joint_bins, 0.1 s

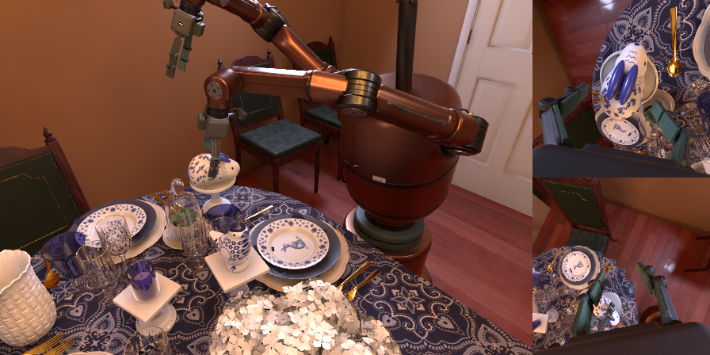R joints 158 76 -117 80 104 -103 -106, 657 -480 445, 25 -33 -91, -79 -61 0, 70. L joints 135 7 -95 46 132 -72 38, 692 -272 198, 10 -30 -95, 42 88 -23, 128. Torso joints 192. Camera 1120 580 723, -51 -67 -54, -78 62 -3

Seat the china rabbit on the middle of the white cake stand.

128 128 128 127 128 128 128 130 132 131 130 125 130 121 126 237 128
